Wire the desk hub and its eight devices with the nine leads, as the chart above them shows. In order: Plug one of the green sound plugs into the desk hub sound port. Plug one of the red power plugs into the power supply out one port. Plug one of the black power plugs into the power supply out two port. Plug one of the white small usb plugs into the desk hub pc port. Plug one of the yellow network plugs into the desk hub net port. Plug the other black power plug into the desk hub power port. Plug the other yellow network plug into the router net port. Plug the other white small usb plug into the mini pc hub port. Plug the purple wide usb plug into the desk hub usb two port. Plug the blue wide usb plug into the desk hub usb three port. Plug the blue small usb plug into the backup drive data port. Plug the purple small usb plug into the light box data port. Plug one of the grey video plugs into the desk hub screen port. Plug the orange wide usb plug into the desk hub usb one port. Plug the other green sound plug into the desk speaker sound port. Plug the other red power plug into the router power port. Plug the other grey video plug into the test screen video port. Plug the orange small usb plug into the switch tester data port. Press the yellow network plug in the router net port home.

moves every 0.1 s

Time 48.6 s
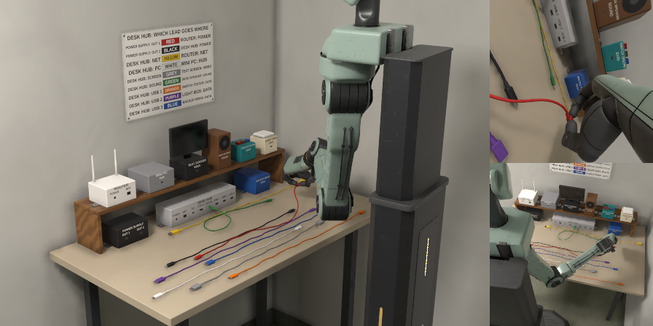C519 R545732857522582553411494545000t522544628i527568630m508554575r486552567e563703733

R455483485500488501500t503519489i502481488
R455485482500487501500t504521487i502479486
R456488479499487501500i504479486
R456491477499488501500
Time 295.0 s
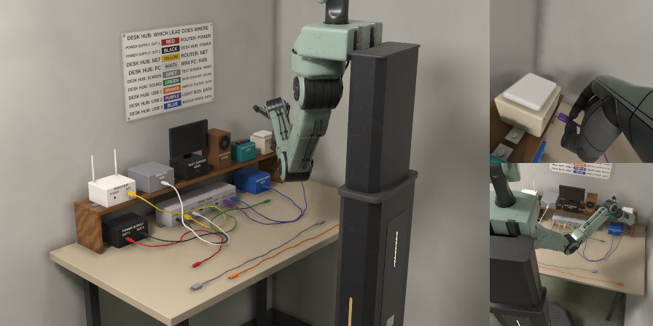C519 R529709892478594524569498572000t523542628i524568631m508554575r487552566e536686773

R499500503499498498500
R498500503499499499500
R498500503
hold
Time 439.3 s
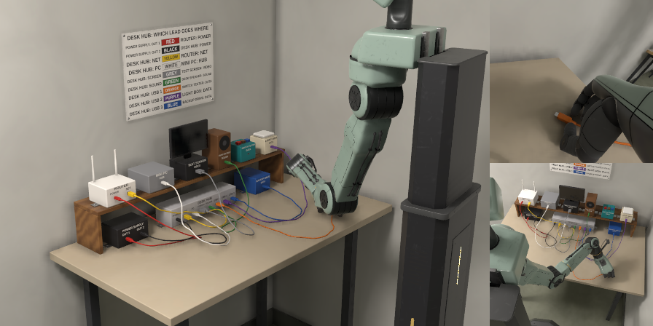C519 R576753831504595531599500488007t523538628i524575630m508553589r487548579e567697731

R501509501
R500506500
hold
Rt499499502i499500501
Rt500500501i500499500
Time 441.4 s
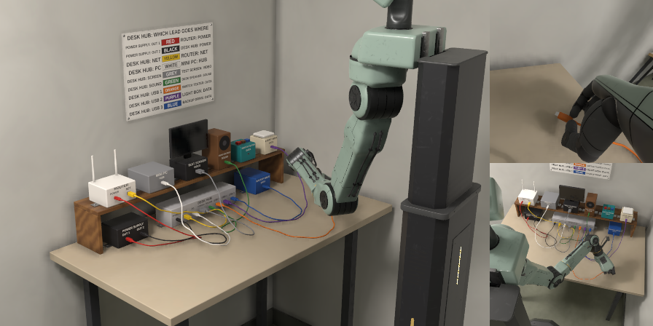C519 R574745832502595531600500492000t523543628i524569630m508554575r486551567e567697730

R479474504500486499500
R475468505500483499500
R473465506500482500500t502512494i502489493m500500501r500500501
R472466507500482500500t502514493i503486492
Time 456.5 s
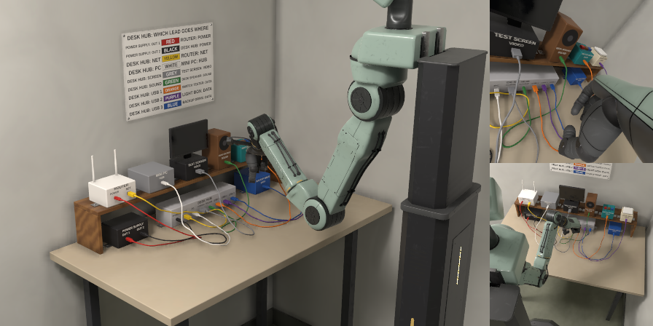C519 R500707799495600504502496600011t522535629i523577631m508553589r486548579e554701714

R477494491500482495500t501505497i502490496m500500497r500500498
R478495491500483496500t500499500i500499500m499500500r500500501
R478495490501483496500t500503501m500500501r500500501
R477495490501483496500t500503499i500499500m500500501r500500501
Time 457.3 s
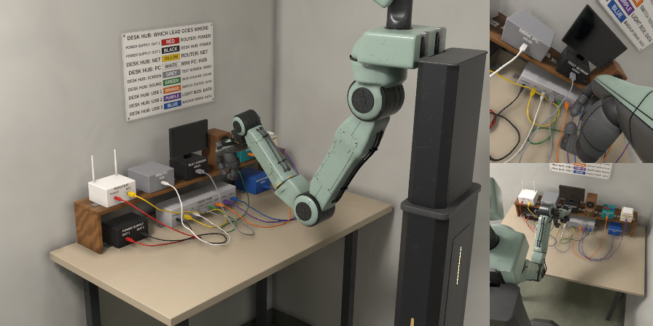C519 R482703791506600508453496588004t523539627i524573629m508552589r487548579e547698715

R476496490503482497500
R476497491503482497500
R477497491503483497500
R477497491503483497500
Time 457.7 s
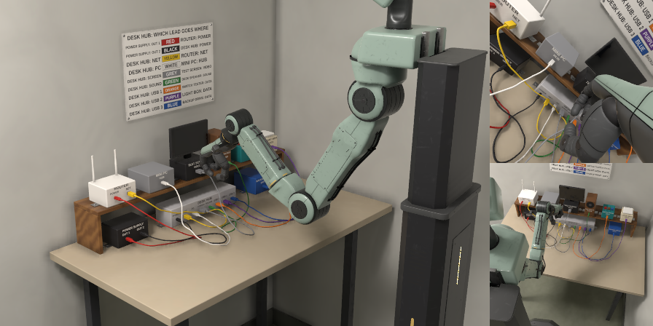C519 R470701787509598515428496570007t523537628i524575630m508553590r486548580e543697716

R477497491503483498500
R477498490504483498500
R477498490504483498500
R476498491504483498500
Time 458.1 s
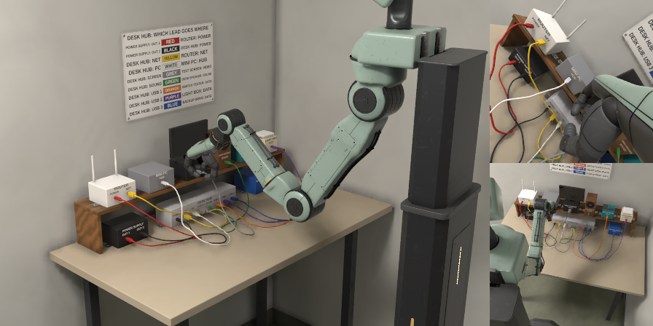C519 R461701783508597522414496551007t523537628i524575630m508553590r486548580e539695716

R476498491504483499500
R476499491504483499500
R477499491504483499500
R476499491504482500500
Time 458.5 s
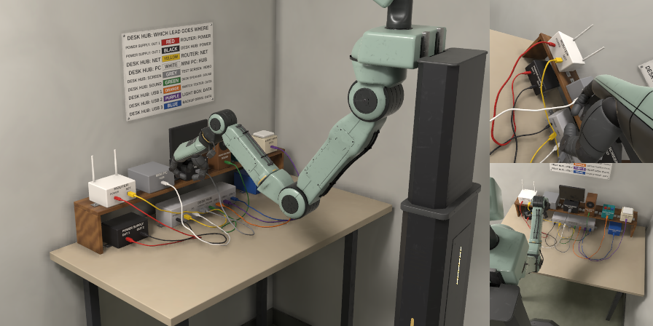C519 R448700779503595531403496523007t523537628i524575630m508553590r486548580e536693717

R476499490504482501500
R476500490505483501500
R476500491505483500500
R476500492504483501500
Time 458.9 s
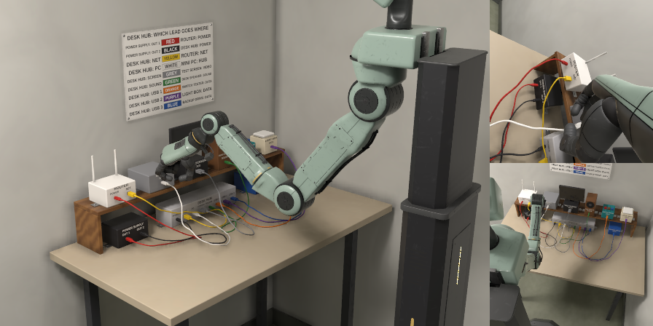C519 R437699775494592538400495496007t523537628i524575630m508553590r486548580e532690717

R476500491504483501500
R477501491504483502500
R476501491504482502500
R476501491504482502500
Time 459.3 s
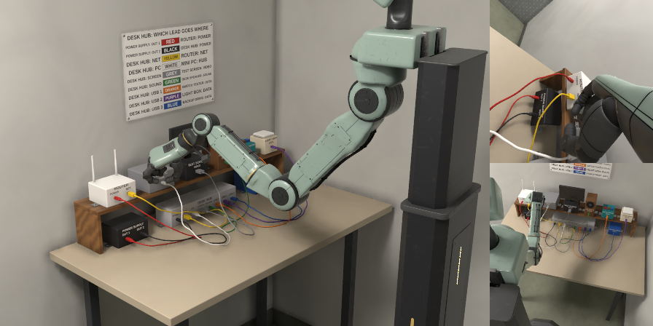C519 R426700771482590540405495469007t523537628i524575630m508553590r486548580e528687719

R476501491504483503500
R477502492504483503500
R476502492504483503500
R476501492503483503500
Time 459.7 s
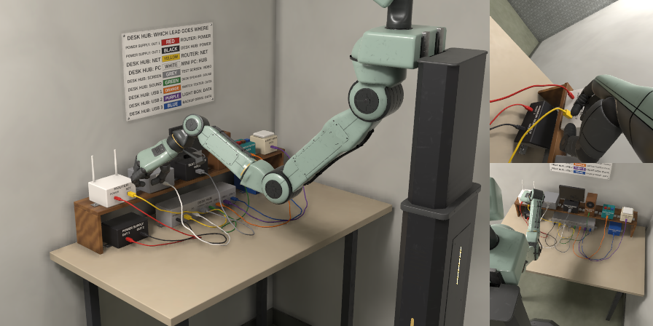C519 R416700768469586540415494447007t523537628i524575630m508553590r486548580e523683721

R477501492503483503500
R481501493503486503500
R486501495502489503500
R492500497501494502500
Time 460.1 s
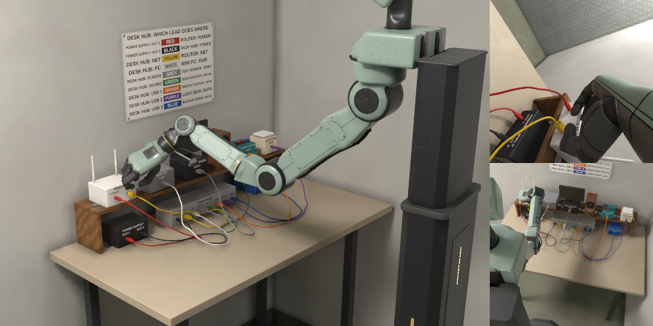C519 R406701764457583535430494429007t523537628i524575630m508553590r486548580e518677724

hold
hold
hold
R501510500502498499500t500503500i500497500
R502519500504497498500t500505499i500496499m500500499r500500499
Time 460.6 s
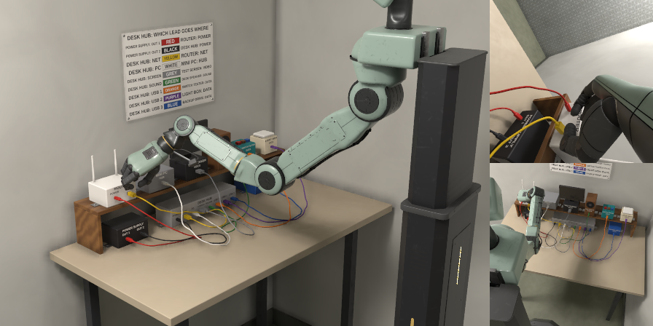C519 R406702764457583536431495428007t523538628i524575630m508553590r486548580e518677724

R501521500504498499500t500501500i500500501m500500499r500500501
R500517500t500501499i500498499r501500500
R500510500t500507497i501493497m500500497r500500498
Rt500501501i500499501m500500501r499500500
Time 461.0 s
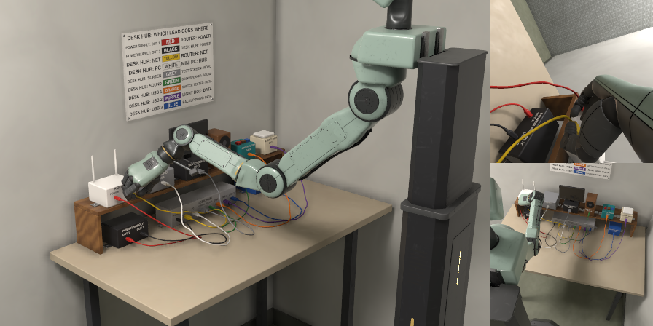C519 R406710765457582538432498427001t523542627i524571629m508553588r487549579e519679723

Rt500503499i500497499m500500499r500500499
Rt499496502i499504502m500500502r500500501
Rt500499501i500499501
Rt500503501i500497501
hold
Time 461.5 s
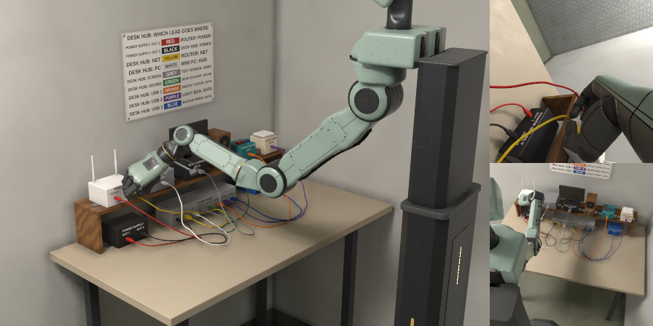C519 R406710765457582538432498427000t522544628i524568631m508552589r487548579e519679723

Rt500505500i501495500
Rt500504500i501495500
Rt500498500i501495500
Rt500503498i500497498
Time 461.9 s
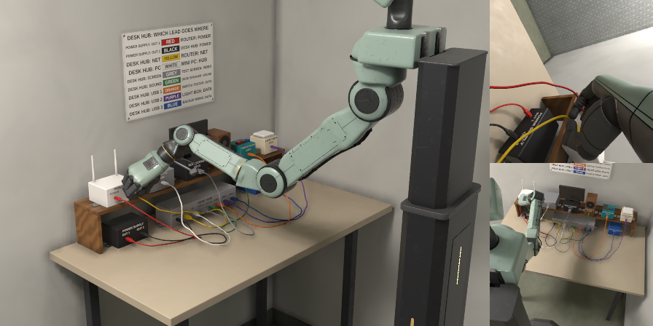C519 R406709764457582538432498427000t522545629i525565632m508552589r487548579e519679723

Rt501507497i501493496m500500496r500500497
Rt501510496i501493495r500500496
R499499501m500500496
R497498501i502492495m500500496r500500497
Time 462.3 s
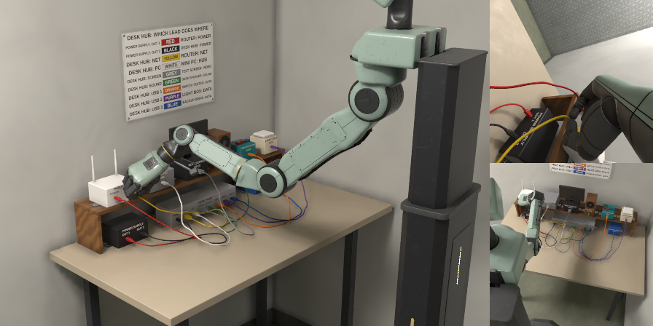C519 R406709764457582538432498427000t522545629i525565631m508553585r487549576e519679723

R496498502i502491495m500500496r500500497
R495499504t501510495m500500496r500500497
R495499505m500500496r500501497
R495499505m500500496r500501497
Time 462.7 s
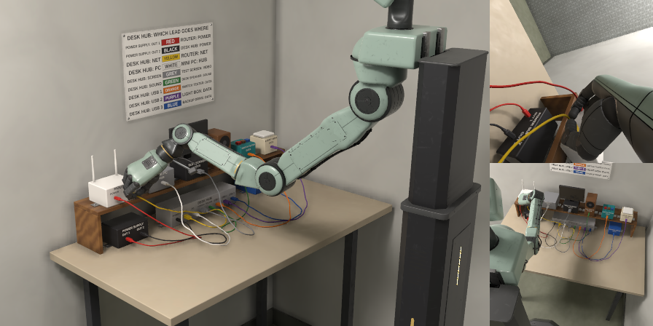C519 R405709765457582538432498427000t523545629i525565631m508553580r487549572e518677723

R495500505
R496501505m500501497r500501497
R496501505
hold
R496501505r500502499
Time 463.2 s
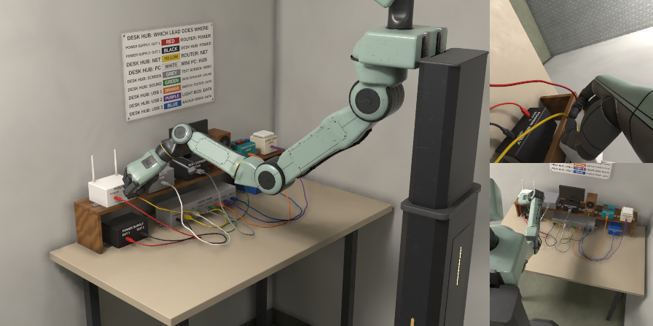C519 R405708765457582538432498427000t524546628i525565631m508554576r486552568e518677724

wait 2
R498501503t500505498i501495497r500499500
R500501501t499500500i500499500
R501501500t500499500i500501500
R501500500
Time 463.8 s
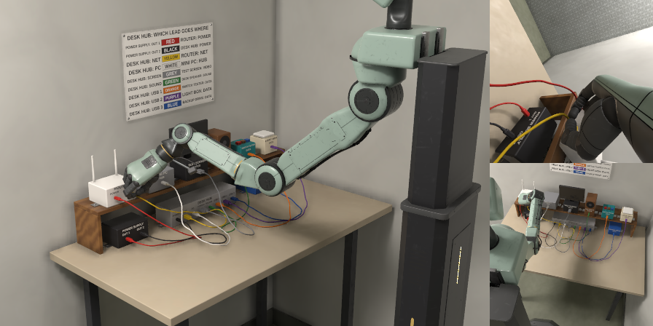C519 R405708765457582538432498427000t524546628i525566631m508554576r486551568e518678723

R501493500t500498500i500502500
R501486499t500498500i500502500
R501483498t499495500i499506500m500499504r500499504
R501484498m500498508r500499506
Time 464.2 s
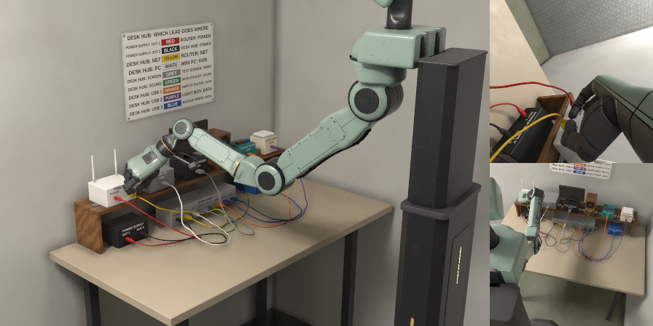C519 R406703765457582538432498427000t524543628i525569631m508553577r487551569e518677724

R501490499t499498500i499504499m500498509r500499506
Rm500500508r500499507
Rm500501505r500499506
Rm500501504
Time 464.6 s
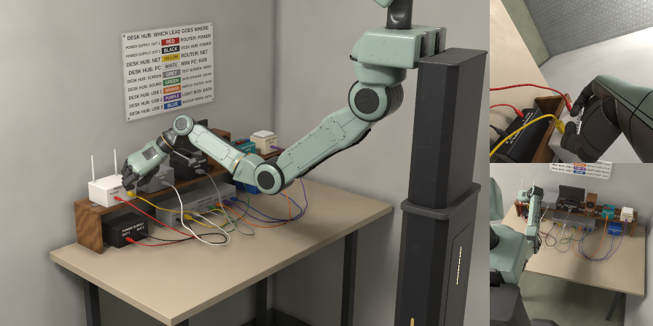C519 R406701764457582538432498427002t523541628i524573630m508552587r487549578e518677724

R501499498t499498500i499501500
R509495491500499499500t500494500i499505500
R519492482499498498500t500491501i499508500r500500501
R528496475496496496500t500489502i499510500
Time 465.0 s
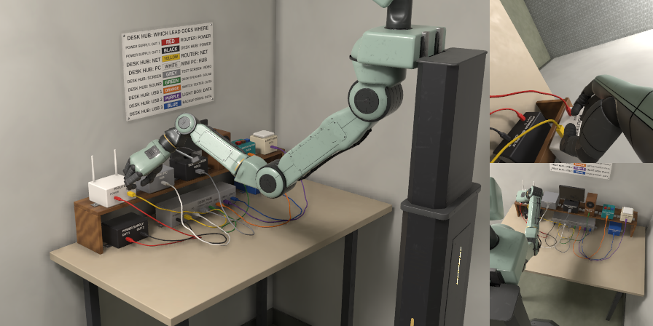C519 R410699760457583537433498426010t522535629i523577630m508552590r487549579e520680722

R533501470493494492500t500489501i499510500
R535506469492492490500t499489502i498511502
R535510468491491488500t498489507i498511508
R535511468491491487500t496490513i497511513
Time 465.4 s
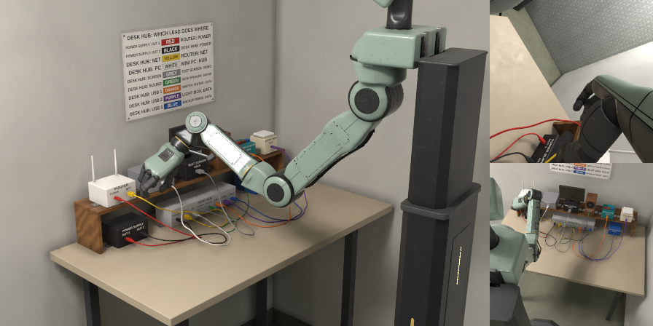C519 R426701746465591523441498419031t521521632i521592634m508552590r487549580e525685719

R534510468491491488500t498491515i499506514
R529509473493492489500
R522507480495494491500t501498504i500502504
R512504489496496495500
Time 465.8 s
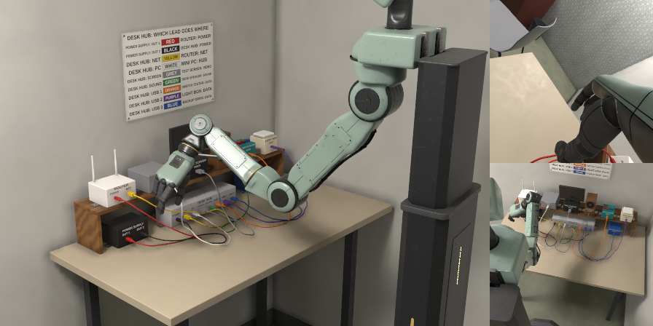C519 R439705734477597511451499413044t520512647i520599648m508552590r487549580e527688716

hold
Rt500499500
R500499500500500499500
hold
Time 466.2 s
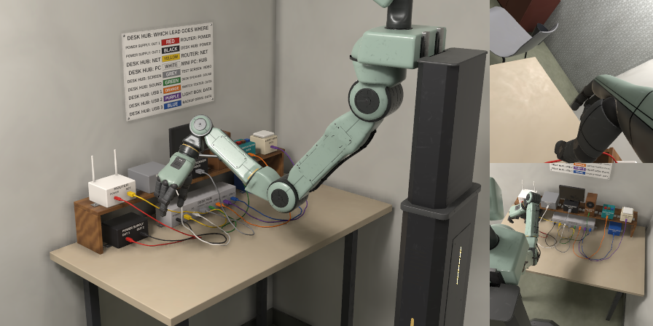C519 R440706733479597509452498412045t520512647i520600648m508552590r487549580e527688717

R500500500t500499500
hold
hold
hold
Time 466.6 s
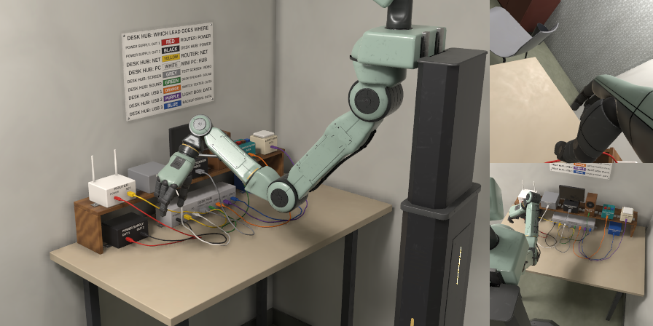C519 R440706733479597509452498412046t520511647i520600648m508552590r487549580e527688717

hold
hold
hold
hold
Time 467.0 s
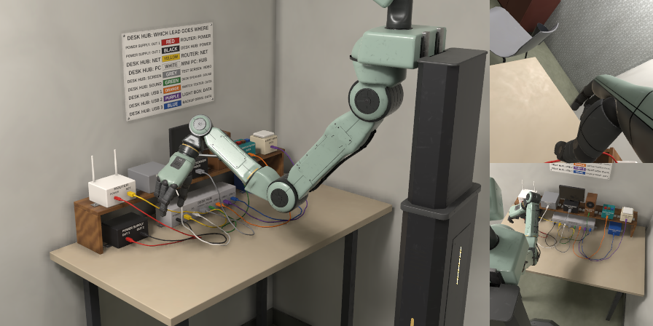C519 R440706733479597509452498412046t520511647i520600648m508552590r487549580e527688717

done
